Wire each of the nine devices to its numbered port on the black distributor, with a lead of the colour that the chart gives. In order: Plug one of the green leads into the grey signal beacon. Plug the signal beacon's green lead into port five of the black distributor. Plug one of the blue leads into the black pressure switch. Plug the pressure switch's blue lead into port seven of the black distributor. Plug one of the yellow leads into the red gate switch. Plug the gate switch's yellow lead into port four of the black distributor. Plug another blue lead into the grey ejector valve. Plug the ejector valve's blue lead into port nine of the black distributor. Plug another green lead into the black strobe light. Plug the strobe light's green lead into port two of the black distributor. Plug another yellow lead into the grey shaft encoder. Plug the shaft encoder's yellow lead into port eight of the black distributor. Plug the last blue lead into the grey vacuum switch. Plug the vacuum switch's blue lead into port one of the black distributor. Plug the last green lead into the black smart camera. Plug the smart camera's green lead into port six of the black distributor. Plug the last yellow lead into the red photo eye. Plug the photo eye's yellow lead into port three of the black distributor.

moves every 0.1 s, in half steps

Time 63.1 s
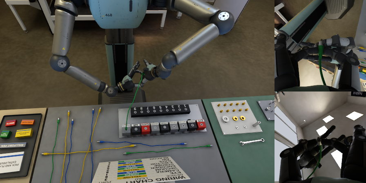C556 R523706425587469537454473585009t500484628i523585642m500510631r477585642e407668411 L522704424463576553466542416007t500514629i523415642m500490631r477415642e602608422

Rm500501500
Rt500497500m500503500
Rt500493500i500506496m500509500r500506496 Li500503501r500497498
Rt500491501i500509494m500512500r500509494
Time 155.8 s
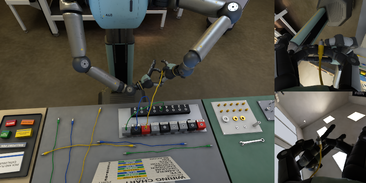C556 R553707428587469538454474585025t500477628i523599632m500520630r477598633e434674415 L551704427464577552466541415007t500515628i523423645m500490630r477422645e616606439

R470526494i500504496
R453532487r500504496
R442532483
R439530482i500504496
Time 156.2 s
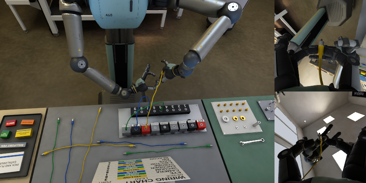C556 R543714424587469537454474585025t500478629i523599633m500520630r477598633e429677417 L551704427464577552466541415007t500515628i523423645m500490630r477422645e616606439

R441530481i500504496r500502498e479512517
R463518489e492508512
R485506499
Rr500505495 L498498502
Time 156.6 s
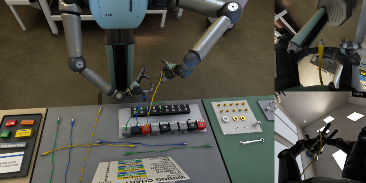C556 R536717422587469538454474585024t500478629i523599633m500520630r477597634e426678419 L551704427464577552466541415007t500515628i523423645m500490630r477422645e616606439

hold
hold
Ri500504496
R496496501
hold
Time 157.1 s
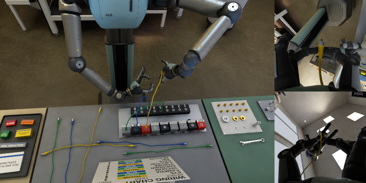C556 R536717422587469538454474585024t500478629i523599633m500520630r477598633e426678419 L551704427464577552466541415007t500515628i523423645m500490630r477422645e616606439

hold
Ri500504496
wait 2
R454500495493502514500t500496500m500504500 L516528489489504506500
R407502486485502527500t500493500i500504496m500507500 L536560476478508511500
R383506479484504534500t500493500m500508500e379398426 L543572471476508511500m500514492e513538522
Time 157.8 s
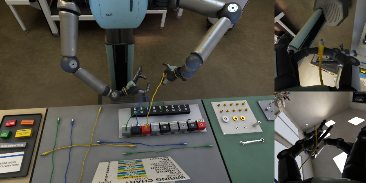C556 R527718420590480538458474587029t500476629i523598633m500523630r477598633e416669410 L555711425462580547462533414007t500515628i523422645m500490630r477422645e617608441

R386504482484502534500e380402453 L543570471476508511500
R391504487484502534500t500497500e390406471 L543568473474508511500t500492495m500516490
R391504487482502534500i500504496m500501500e393410487 L543568473473510509500t500490494m500518488e505536515
R393504487484500534500i500506494e397420506 L536562468477508509500t500488493m500520486e499538506
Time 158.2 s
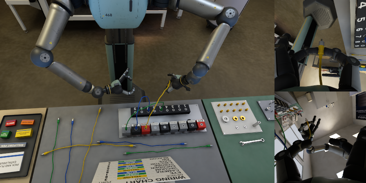C556 R503720417593507535467475591040t500471628i523598633m500528630r477598633e391649403 L565726418458584535454513412007t500515628i523422645m500490630r477422645e619616445

R391504483484500534500e400424520 L527554462481506508500t500486492m500522484
R391504483484500534500e408432531 L511540453487504505500t500487492
R391504483484502534500i500504496e414438540 L500528447492502502500t500490495i500503501m500517489r500503501
R392504483484502534500e422448548 L490518443t500494497m500512493
